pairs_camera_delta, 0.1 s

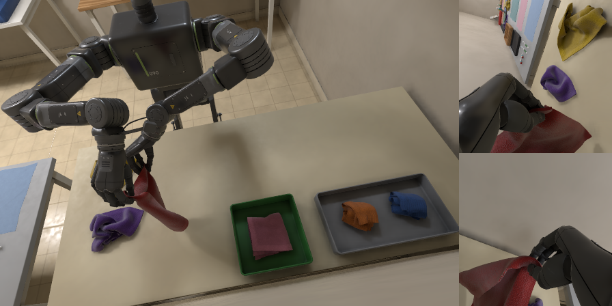R -264 114 605, 7 67 74, -9 74 -66, 1, tips 15 42 122, 21 59 125, 3 57 125, -12 52 122, -28 54 109. L -287 55 780, 8 89 45, 100 -5 -8, 0, tips 16 -39 125, 21 -50 126, 2 -48 125, -12 -47 122, -28 -49 109. Base. Camera 910, -10 -49 -87

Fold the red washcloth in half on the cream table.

R: position x=+5 y=+13 z=+10 rotation rx=+3.7 ry=-1.9 rz=-3.4 grip=-1 thumb thumb_x=+4 thumb_y=+25 thumb_z=-12 index index_x=-1 index_y=-17 index_z=-7 middle middle_x=+1 middle_y=-8 middle_z=-4 ring ring_x=+0 ring_y=+0 ring_z=+0 little little_x=+0 little_y=+0 little_z=+0 | L: position x=+2 y=-15 z=-5 rotation rx=+3.4 ry=-1.5 rz=-2.5 thumb thumb_x=+3 thumb_y=-34 thumb_z=-17 index index_x=-2 index_y=+21 index_z=-10 middle middle_x=+3 middle_y=+9 middle_z=-5 ring ring_x=+0 ring_y=+0 ring_z=+0 little little_x=+0 little_y=+0 little_z=+0 | base forward=+0 left=+0 turn_left=+0.0
